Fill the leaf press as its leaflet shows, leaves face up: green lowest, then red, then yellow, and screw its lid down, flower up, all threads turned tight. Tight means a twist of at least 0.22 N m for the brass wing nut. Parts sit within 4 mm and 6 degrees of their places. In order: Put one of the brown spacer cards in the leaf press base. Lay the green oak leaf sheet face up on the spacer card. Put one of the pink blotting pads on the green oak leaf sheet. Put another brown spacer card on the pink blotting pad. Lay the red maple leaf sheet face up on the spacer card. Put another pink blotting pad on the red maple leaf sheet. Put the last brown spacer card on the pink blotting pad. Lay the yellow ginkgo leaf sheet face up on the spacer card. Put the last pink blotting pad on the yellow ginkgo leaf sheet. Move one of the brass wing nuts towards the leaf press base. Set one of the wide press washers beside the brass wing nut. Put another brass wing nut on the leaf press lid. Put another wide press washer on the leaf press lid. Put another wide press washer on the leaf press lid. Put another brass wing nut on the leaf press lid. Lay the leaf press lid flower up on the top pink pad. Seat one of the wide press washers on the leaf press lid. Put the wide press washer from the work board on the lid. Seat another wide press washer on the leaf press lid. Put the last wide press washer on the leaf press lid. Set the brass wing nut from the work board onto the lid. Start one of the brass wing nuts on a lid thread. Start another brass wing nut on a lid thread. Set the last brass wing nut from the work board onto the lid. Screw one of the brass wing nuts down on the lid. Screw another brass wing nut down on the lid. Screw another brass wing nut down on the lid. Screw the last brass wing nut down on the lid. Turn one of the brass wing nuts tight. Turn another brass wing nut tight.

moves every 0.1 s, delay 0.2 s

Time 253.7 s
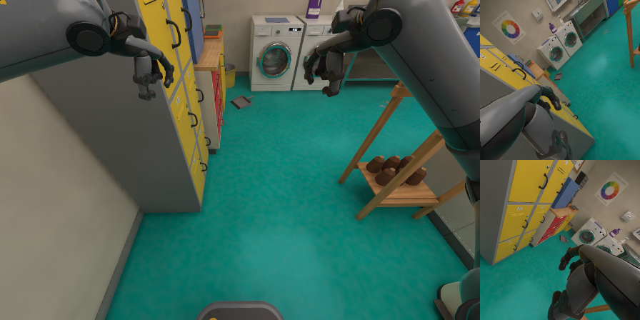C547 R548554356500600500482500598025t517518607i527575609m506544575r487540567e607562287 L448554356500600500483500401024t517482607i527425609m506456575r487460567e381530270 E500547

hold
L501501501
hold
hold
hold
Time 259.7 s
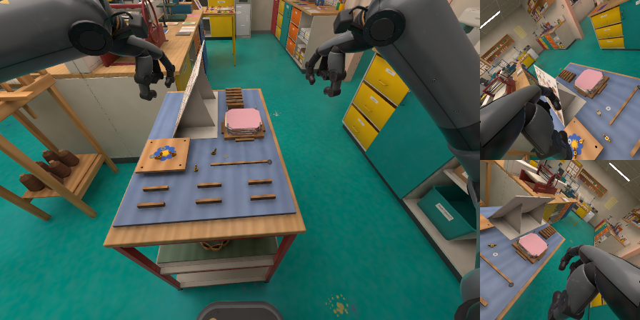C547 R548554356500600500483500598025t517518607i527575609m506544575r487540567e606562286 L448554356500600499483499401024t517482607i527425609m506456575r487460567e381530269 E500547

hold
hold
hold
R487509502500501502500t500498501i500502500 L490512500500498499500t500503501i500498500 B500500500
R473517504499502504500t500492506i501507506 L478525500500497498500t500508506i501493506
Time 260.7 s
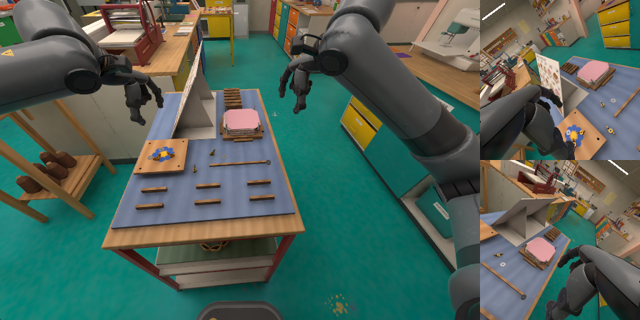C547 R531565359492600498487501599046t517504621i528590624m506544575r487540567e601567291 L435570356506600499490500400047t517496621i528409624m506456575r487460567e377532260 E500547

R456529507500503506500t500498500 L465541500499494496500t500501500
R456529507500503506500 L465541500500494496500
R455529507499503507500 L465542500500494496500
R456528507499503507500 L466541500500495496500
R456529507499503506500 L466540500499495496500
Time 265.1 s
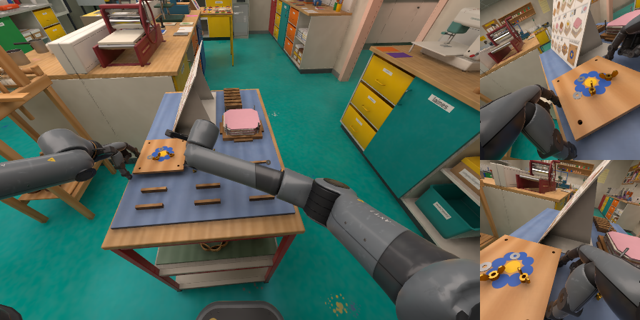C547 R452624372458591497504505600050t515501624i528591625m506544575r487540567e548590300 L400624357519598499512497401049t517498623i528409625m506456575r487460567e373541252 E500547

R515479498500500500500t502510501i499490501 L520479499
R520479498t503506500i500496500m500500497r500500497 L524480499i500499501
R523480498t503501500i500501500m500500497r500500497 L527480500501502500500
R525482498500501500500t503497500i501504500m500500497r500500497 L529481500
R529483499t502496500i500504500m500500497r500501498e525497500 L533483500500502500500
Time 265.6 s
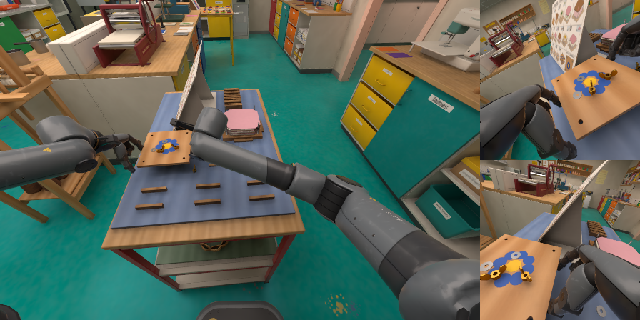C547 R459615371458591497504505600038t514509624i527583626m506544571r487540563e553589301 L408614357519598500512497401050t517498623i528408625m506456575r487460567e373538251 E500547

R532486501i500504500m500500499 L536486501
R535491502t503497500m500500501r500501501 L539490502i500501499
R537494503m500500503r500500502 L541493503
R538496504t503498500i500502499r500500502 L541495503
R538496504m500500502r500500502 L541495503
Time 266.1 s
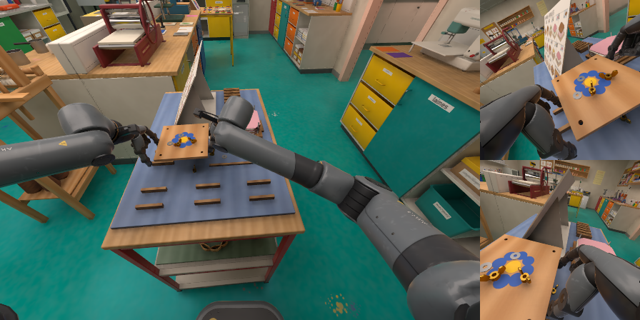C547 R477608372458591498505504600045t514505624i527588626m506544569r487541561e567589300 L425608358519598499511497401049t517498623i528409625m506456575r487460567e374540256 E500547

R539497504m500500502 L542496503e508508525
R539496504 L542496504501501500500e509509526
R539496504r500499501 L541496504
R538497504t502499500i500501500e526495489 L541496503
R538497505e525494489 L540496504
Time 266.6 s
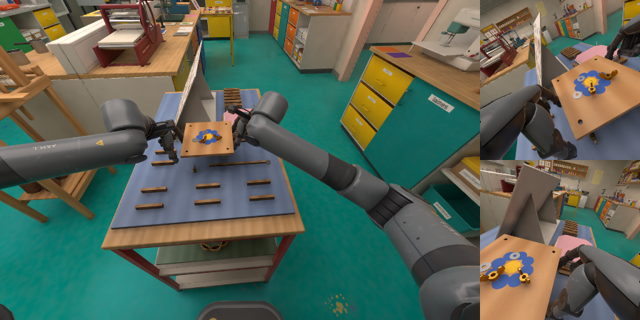C547 R498607374458591498505505600047t514503624i527589625m506544572r487541564e581589294 L446606360519598499511497401049t517498623i528409625m506456575r487460567e377545268 E500547

R538497507m500500501r500500501e521494489 L540496507
R535496512 L538496512
R531497518 L534497518
R525498525 L527498524
R518498530 L520499530
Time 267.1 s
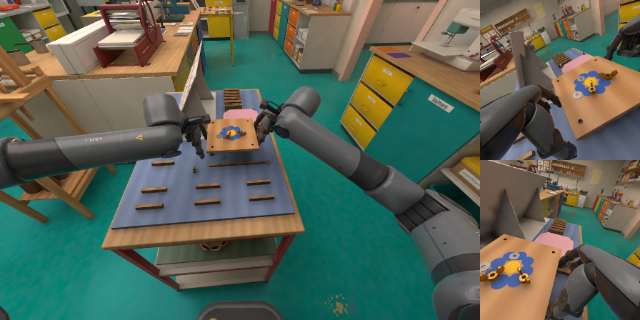C547 R518606379458591498505505600048t514502624i527590625m506544573r487540565e593587289 L466605365519598499510497401049t517498623i528409625m506456575r487460567e386552283 E500547

R510499532 L513499533
R504498534 L507499534
R499499534 L503498535i500500501e518499514
R498499534 L502499535
R498499534 L502499535
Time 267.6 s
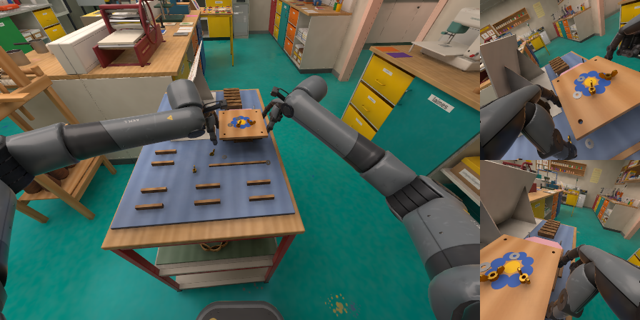C547 R525606395458591497505505600048t514502624i527590625m506544573r487540565e589582294 L474605381519598499510496401049t517498623i528409625m506456575r487460567e398555295 E500547

R497500534 L502500534
R496501530 L501500530
R496502525 L501502526i500499499
R496503520 L501503521
R496503516 L501503516
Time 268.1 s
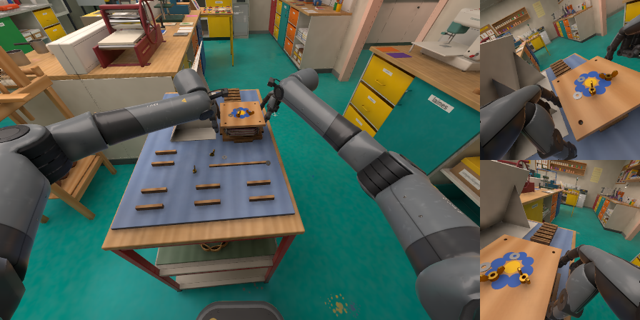C547 R525607413458591497505505600048t514502623i527590625m506544573r487540565e575575304 L473607399519598499511496401049t517498623i528409626m506456575r487460567e409556302 E500547

R496501510 L502501510
R496500504 L502500505
R497499501
hold
hold
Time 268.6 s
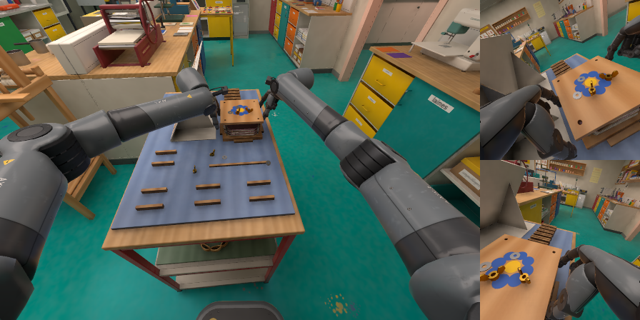C547 R525609419458591498505505600048t514503624i528590625m506544573r487540565e565570308 L473608405519598499511497401049t517498623i528409625m506456575r487460567e415558305 E500547

hold
R499503500499500500500 L504503500i500499500
R500507500 L505507501499502500500
R499508500 L505508501
R498506500 L504505500500501499500
R498505499 L503504499
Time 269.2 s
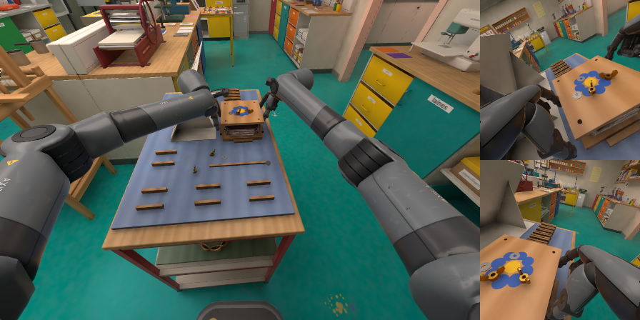C547 R525610420458591497506506600048t514503624i528590625m506544573r487540565e564570308 L473610406519598498510496401049t517498623i528408625m506456575r487460567e417559306 E500547

R497503499 L503503499
R497502499 L503502499
hold
L503499499
hold
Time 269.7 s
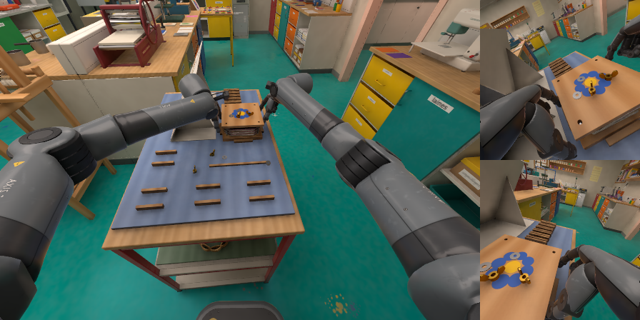C547 R526613420458591497506506600048t514503624i528590625m506544573r487540565e563571308 L474613406520598498511496401049t517498623i528408625m506456575r487460567e417560306 E500547

R497499499
hold
R497500499 L503500499
R497503499 L503503499
R497507499 L503507499e501500501
R497508499 L503508499
R498506500 L502505500
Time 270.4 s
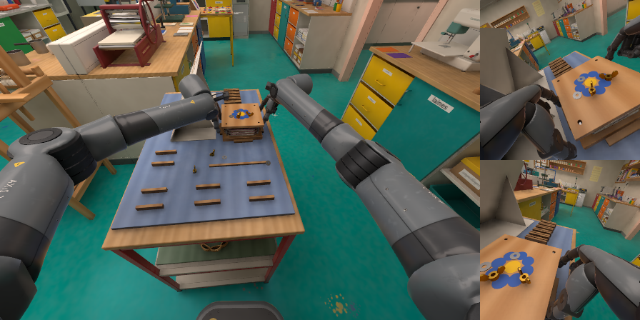C547 R526614420458591497506505600048t514503624i528590625m506544573r487540565e563571308 L473614406520598498511496401049t517498623i528408625m506456575r487460567e417561306 E500547

R501502500 L499502499i500500501
R504500499 L496500499i500500501
R506499499 L494499499i500501500
R507498500 L493498498i500501499
R505491497t501499500i500501500m500500502r500500501 L496491495
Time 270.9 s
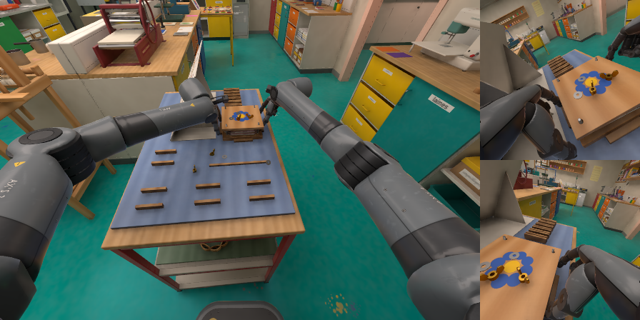C547 R526616420458591497505505600048t516502624i528590625m506544573r487540565e563572308 L473616406520598498510496401050t517498623i528408626m506456575r487460567e417560306 E500547

R503482491 L498481490
R504474483500499498500r500500501e530502493 L500472481501502501500
R506470477501498497500t500499500 L500467473501503502500
R509467469501497495500 L498464466500504503500
R511466464501496493500 L497461462500505504500
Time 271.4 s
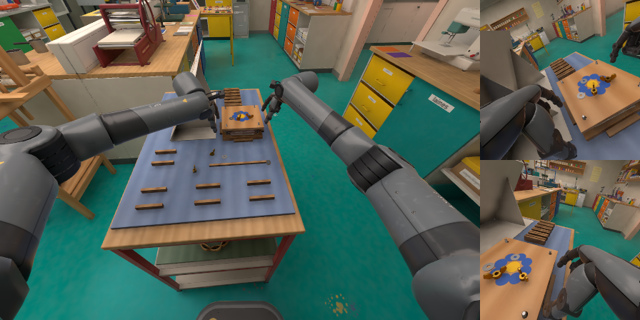C547 R529609416459591497505505600049t517502624i528591625m506544575r487540566e571573306 L471608401519598499508497400049t517498623i528409625m506456575r487460567e410557303 E500547

R512464462501495492500 L496460460500506505500e475474482
R512464462501495492500 L494460461500506505500
R513464462500495493500 L489460462500506504500
R513464461500495492500 L484459464500506504500
R512465461501495492500e524484487 L479459467500506505500
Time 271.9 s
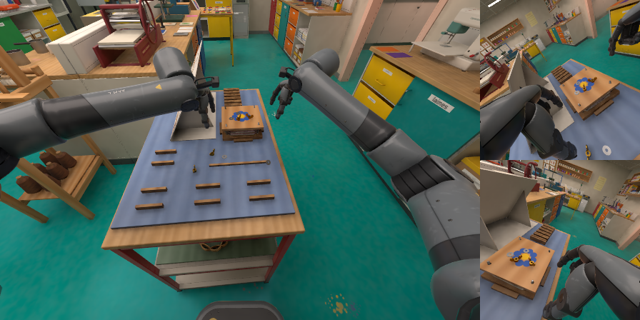C547 R535591397472596498499501600050t517501624i528591625m506544575r487540566e590572298 L469588382512599499500499400049t517498623i528409625m506456575r487460567e397546295 E500547

R512464461501495492500e523482486 L475459469500506505500
R512463461500495492500 L472460472500506505500
R512464461500495492500 L470461474500506504500
R512464462501495492500 L472466478499505504500
R512465463501495492500 L478471482499504503500
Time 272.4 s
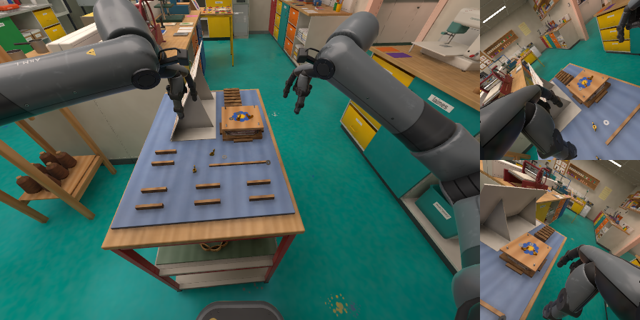C547 R542572376486599499491500600050t517501624i528591625m506544575r487540566e603565290 L457566364504600500489501401049t517498623i528409625m506456575r487460567e386535280 E500547

R511469467500496493500 L488483490499502502500
R509475473499497495500 L496494497
R505486485499498497500
R501495495
R500499500
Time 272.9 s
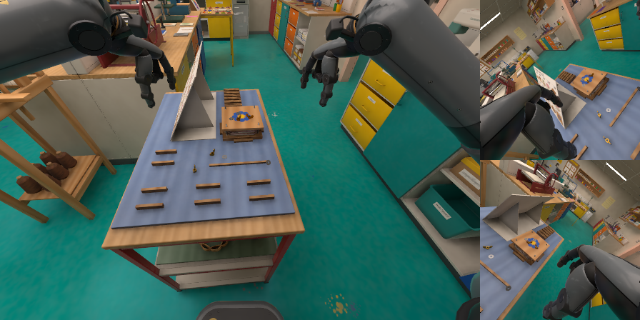C547 R548555358499600501484499599050t517501624i528591625m506544575r487540566e610556284 L448554356500600500483500401049t517498623i528409625m506456575r487460567e381530271 E500547

hold
hold
B497500494
B493500484
B488500471
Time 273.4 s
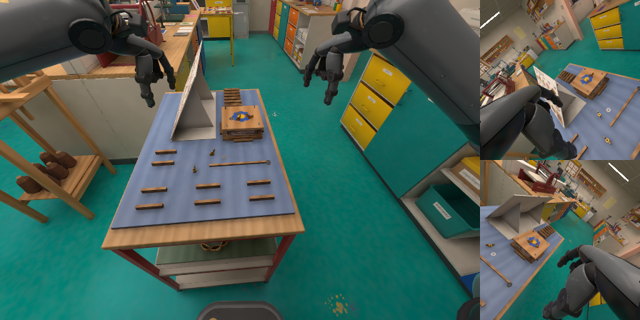C547 R548554357500600500483500598050t517501624i528591625m506544575r487540566e610555283 L448554356500600499483499401049t517498623i528409625m506456575r487460567e382530271 E500547

R502499498 L502499498 B483501459
R503499498 B478501449
L502499499 B475501442
R501499498 B472502436
B469502429
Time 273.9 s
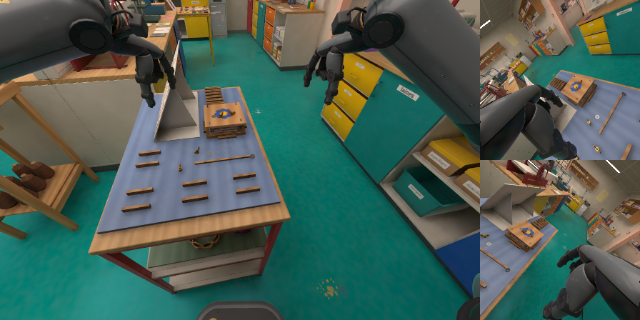C547 R548554357500600500483500598050t517501624i528591625m506544575r487540566e610555283 L448554356500600499483499401049t517498623i528409625m506456575r487460567e382530271 E500547

L500499499501501500500 B466502424
R501499498 B466503423
L500500499500500500500 B465503421
B466503423
B467502427
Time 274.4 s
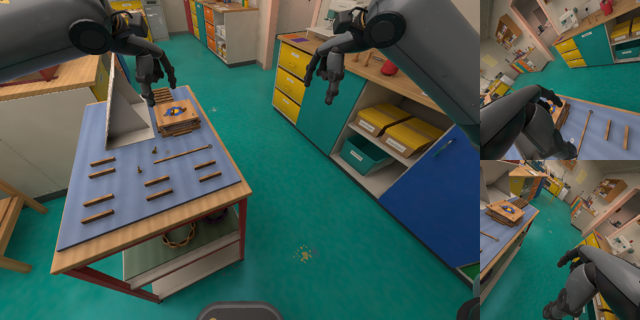C547 R549554356500600500483500598050t517501624i528591625m506544575r487540566e610555283 L448554357500600500482500402049t517498623i528409625m506456575r487460567e381530271 E500547

B469502432
B472502438
B475502443
L499500500 B479501453
R499500501 B484501464
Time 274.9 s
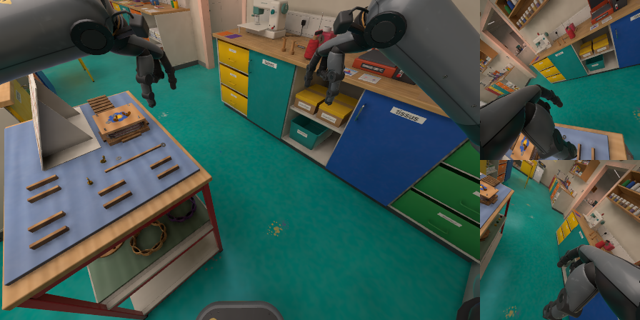C547 R549554356500600500483500598050t517501624i528591625m506544575r487540566e611556283 L449554357500600500483500402049t517498623i528409625m506456575r487460567e382531271 E500547

B488501475
R497501502 L497501501 B493501485
B499501493
B509501490
R499500502 B520500478
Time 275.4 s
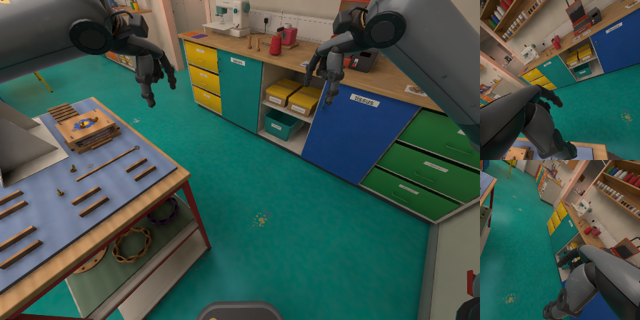C547 R548554357500600500483500598050t517501624i528591625m506544575r487540566e610556283 L448554357500600500483500402049t517498623i528409625m506456575r487460567e381530271 E500547

R501501503 B531500462
R503503504 B540498448
L504501503 B549497438
R503501501 B556496431
B562496428
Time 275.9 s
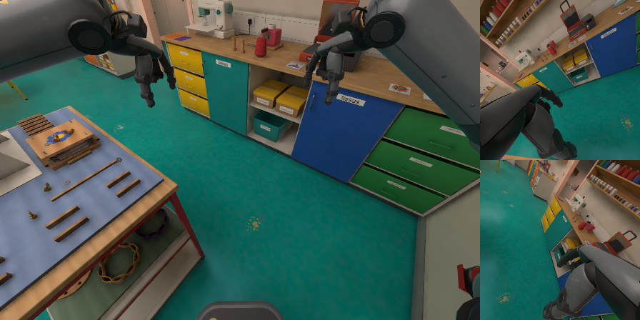C547 R548554357501600500483500598050t517501624i528591625m506544575r487540566e611556284 L448554357500600500483500402049t517498623i528409625m506456575r487460567e382530271 E500547

B565495424
B566495423
L502500500 B565495424
B563495428
B558496433
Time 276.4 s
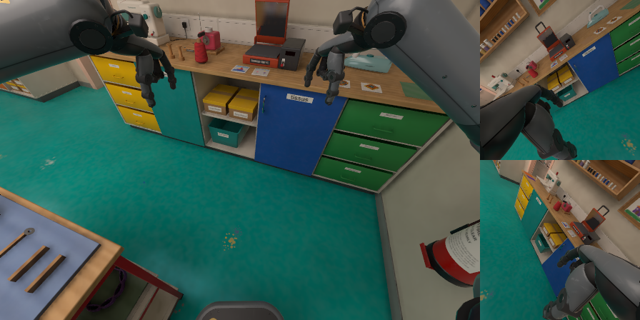C547 R549554356500600500483500598050t517501624i528591625m506544575r487540566e611555282 L449554356500600499483500402049t517498623i528409625m506456575r487460567e382530271 E500547

B551496443
B543497453
B533498465
R499498497 L499498496 B522499479
L497498496 B511499490
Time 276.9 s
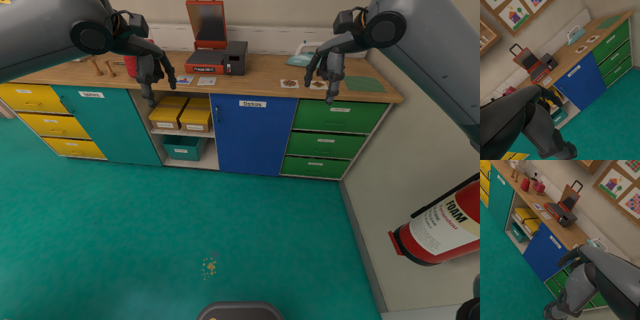C548 R549554356500600499483501598050t517501624i528591625m506544575r487540566e611555282 L449554356500600499483499402049t517498623i528409625m506456575r487460567e382530270 E500547

R497498497
R498498497
hold
hold
hold
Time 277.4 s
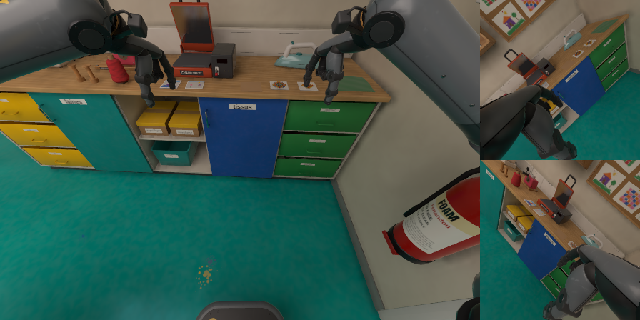C547 R548554357500600500483500598050t517501624i528591625m506544575r487540566e611556284 L448554356500600500483500402049t517498623i528409625m506456575r487460567e382530271 E500547

hold
hold
hold
hold
B500500500
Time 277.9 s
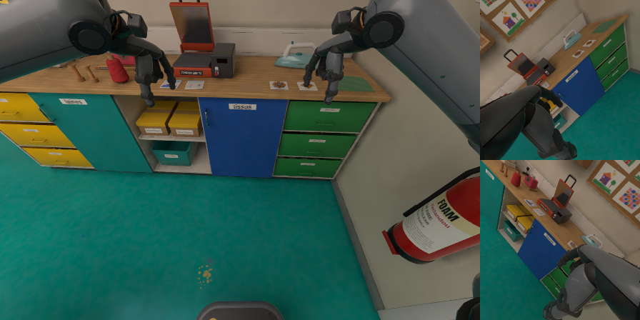C547 R548554357500600500483500598050t517501624i528591625m506544575r487540566e610555283 L448554356500600500483500402049t517498623i528409625m506456575r487460567e382530271 E500547

B502500502
B506500506
B510500512
B515500519
B521501526
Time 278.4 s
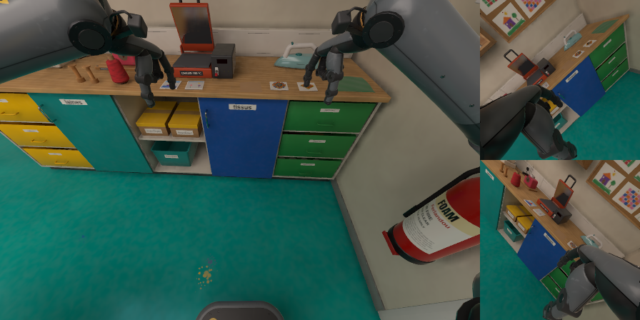C547 R548554357500600500483500598050t517501624i528591625m506544575r487540566e610556284 L448554357500600500483500402049t517498623i528409625m506456575r487460567e381531271 E500547

L498501501 B527501532
R498501502 B531501536
B535502540
B540502546
B544503549
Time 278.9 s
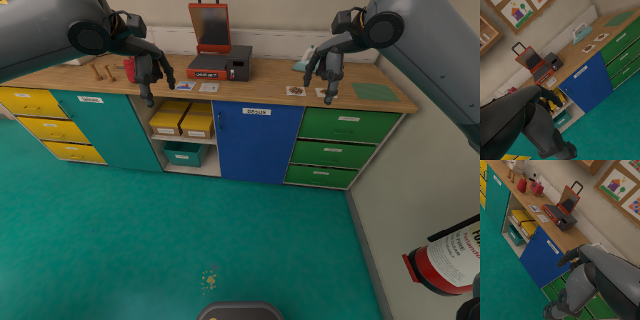C547 R548554357500600500483500598050t517501624i528591625m506544575r487540566e610556284 L448554356500600500483500402049t517498623i528409625m506456575r487460567e381530271 E500547

B548503552
R499500501 B552504557
B555504558
B560504562
B562504563
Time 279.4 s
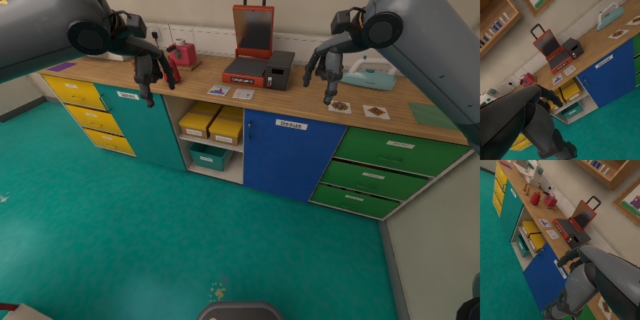C547 R548554357500600500483500598050t517501624i528591625m506544575r487540566e610555283 L448554356500600500483500402049t517498623i528409625m506456575r487460567e381530270 E500547

B564505566
L498500500 B566505569
B569505570
R498500500 B572506572
B572506573
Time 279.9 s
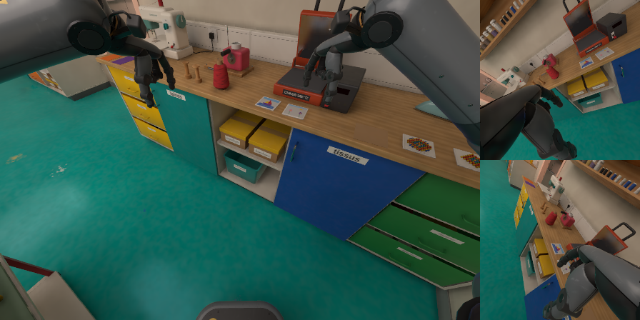C547 R548554357500600500483500598050t517501624i528591625m506544575r487540566e610555284 L448554356500600500483500402049t517498623i528409625m506456575r487460567e381530270 E500547

B573506573
B573506573
R499498498 B575506576
B574506575
B574506574
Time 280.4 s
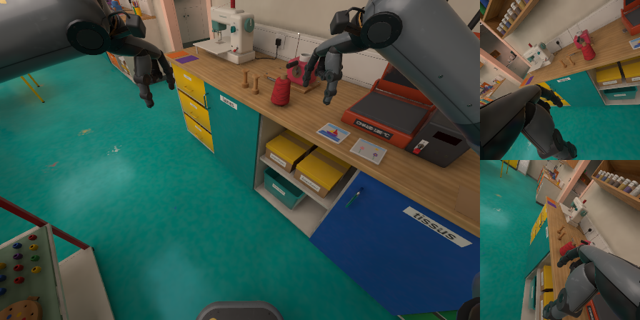C547 R548554357500600500483500598050t517501624i528591625m506544575r487540566e610556284 L448554356500600500483500402049t517498623i528409625m506456575r487460567e381530270 E500547

B573506574
B573506573
B570505571
B569505570
B567505568
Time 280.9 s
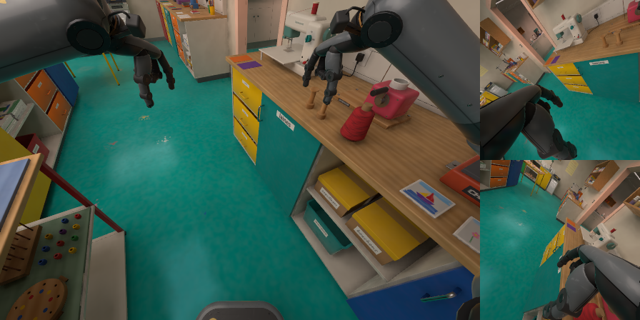C547 R548554357500600500483500598050t517501624i528591625m506544575r487540566e610555283 L448554356500600500483500402049t517498623i528409625m506456575r487460567e381530270 E500547

B565505566
B562504561
B559504558
B555504554
L500499498 B551503550
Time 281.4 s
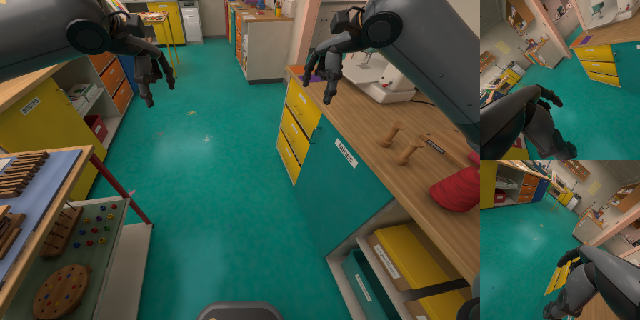C547 R548554357500600500483500598050t517501624i528591625m506544575r487540566e610555283 L448554356500600500483500402049t517498623i528409625m506456575r487460567e381530270 E500547

R500499498 L500499498 B548503545
B544502541
B540502537
B536501532
B531501527
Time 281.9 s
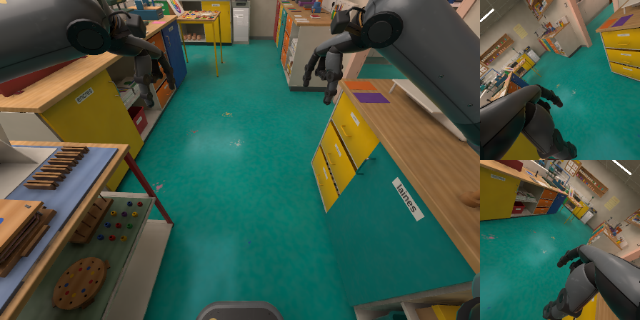C547 R548554357500600500483500598050t517501624i528591625m506544575r487540566e610555283 L448554356500600500483500402049t517498623i528409625m506456575r487460567e381530270 E500547

L501499498 B526501522
R501499498 B521501518
R502499498 L501499499 B517500513
L501499499 B512500509
B506500505
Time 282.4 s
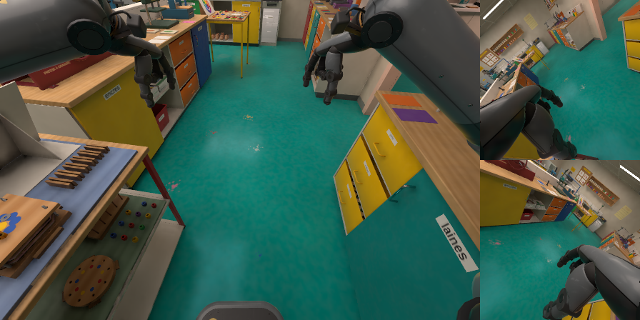C547 R548554357500600500483500598050t517501624i528591625m506544575r487540566e610555283 L448554356500600499483500402049t517498623i528409625m506456575r487460567e382530270 E500547

R500499498 B502500504
B501500508
B501500517
B502500528
L498501501 B503500537
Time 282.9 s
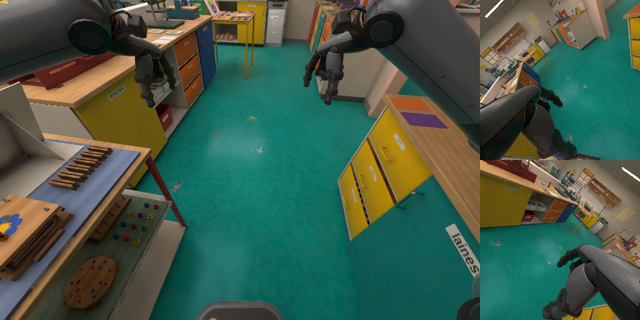C547 R548554357500600500483500598050t517501624i528591625m506544575r487540566e610555284 L448554356500600500483500402049t517498623i528409625m506456575r487460567e381530271 E500547

R498500501 B504500544
B504500549
B505501555
L499500499 B506501561
R499500500 B507501567
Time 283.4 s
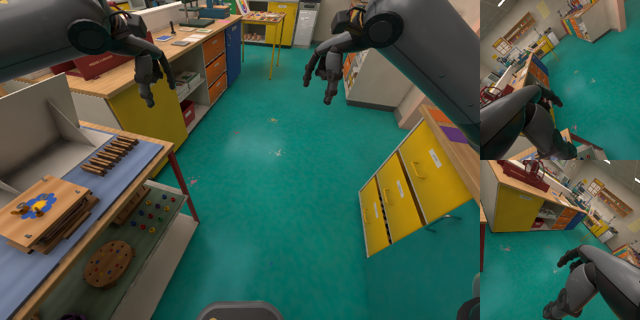C547 R548554357500600500483500598050t517501624i528591625m506544575r487540566e610555283 L448554356500600500483500402049t517498623i528409625m506456575r487460567e381530270 E500547

B507501571
R498500500 B507501575
B507501579
B507501581
B507501581
